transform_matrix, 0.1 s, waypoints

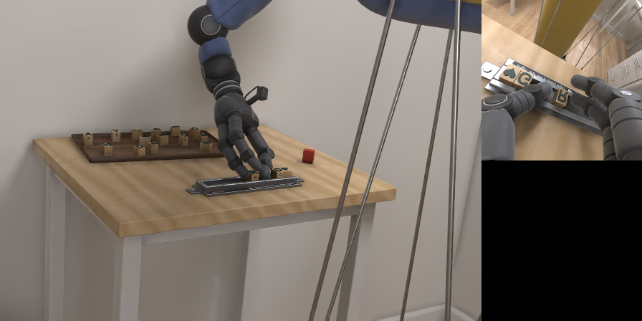R 488 -267 837, -68 43 -60, 22 89 39, 27, tips 0 -26 176, 15 22 178, -15 25 178. Base. Camera -189 944 1273, 49 -82 -29, -84 -53 9
matrix: -0.699 0.218 -0.680 0.488 -0.137 0.894 0.427 -0.267 0.701 0.392 -0.595 0.837; gripper: 0.027; thumb: 0.000 -0.026 0.176; index: 0.015 0.022 0.178; middle: -0.015 0.025 0.178
base: 0.000 0.000 0.000

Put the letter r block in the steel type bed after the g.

matrix: -0.699 0.220 -0.681 0.488 -0.137 0.893 0.429 -0.267 0.702 0.393 -0.594 0.845; gripper: 0.034; thumb: 0.000 -0.032 0.178; index: 0.015 0.024 0.178; middle: -0.015 0.024 0.178
base: 0.000 0.000 -0.001
